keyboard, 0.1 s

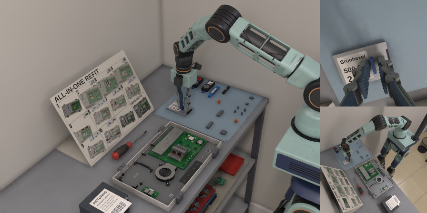R 70 1046 1407, 0 100 1, 80 0 -59, 18. Base. Camera 1077, -2 60 80, 100 3 0

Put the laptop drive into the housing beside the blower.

> x18
